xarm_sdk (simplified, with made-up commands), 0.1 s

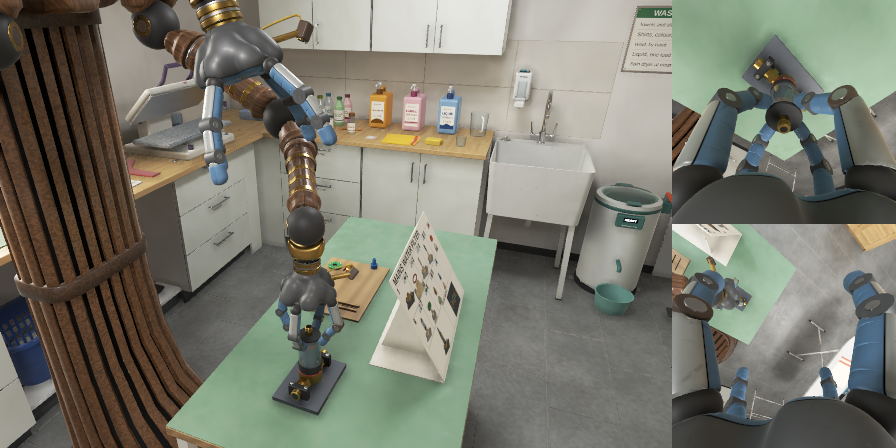R 713 -292 647, 34 -3 -94, -16 -99 -3, 195, tips 0 -110 179, 109 0 179, 0 109 179, -109 0 179. L 683 -109 149, 0 0 -100, 100 -5 0, 47, tips 0 33 178, 33 -2 178, -2 -34 178, -34 0 178. Base. Camera 1048 -890 847, -32 84 -43, 94 35 0
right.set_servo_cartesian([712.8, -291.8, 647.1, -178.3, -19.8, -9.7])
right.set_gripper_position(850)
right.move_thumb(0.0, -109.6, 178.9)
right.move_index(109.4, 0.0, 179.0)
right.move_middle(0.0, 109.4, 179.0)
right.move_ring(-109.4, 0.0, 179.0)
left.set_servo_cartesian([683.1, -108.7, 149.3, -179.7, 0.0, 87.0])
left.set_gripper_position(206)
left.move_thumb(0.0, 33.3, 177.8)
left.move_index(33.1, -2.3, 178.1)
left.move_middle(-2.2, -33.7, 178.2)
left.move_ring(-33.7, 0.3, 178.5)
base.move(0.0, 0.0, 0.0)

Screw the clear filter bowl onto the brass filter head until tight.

right.set_servo_cartesian([713.0, -291.5, 647.1, -178.4, -19.8, -9.7])
left.set_servo_cartesian([683.4, -109.0, 150.2, -179.7, -0.1, 86.2])
left.set_gripper_position(200)
left.move_thumb(0.0, 34.3, 177.8)
left.move_index(34.1, -2.2, 178.1)
left.move_middle(-2.2, -34.7, 178.2)
left.move_ring(-34.7, 0.3, 178.5)
base.move(-0.1, 0.1, 0.0)
